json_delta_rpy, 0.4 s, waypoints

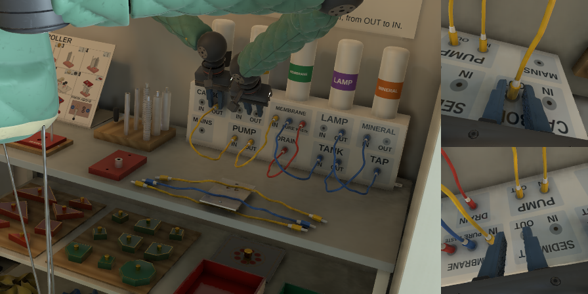R 823 85 1019, 52 37 -76, -58 81 0, 23. L 778 231 1000, 29 21 -93, -58 81 0, 23. Base. Camera -172 -1197 1535, 53 77 -37, 84 -53 9

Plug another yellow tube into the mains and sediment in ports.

{"right": {"position": {"x": -0.6, "y": -0.5, "z": 0.3}, "rotation": {"roll": 0.2, "pitch": 0.1, "yaw": 0.7}}, "left": {"position": {"x": -1.9, "y": -1.5, "z": 9.8}, "rotation": {"roll": 0.1, "pitch": 0.0, "yaw": 0.2}}}
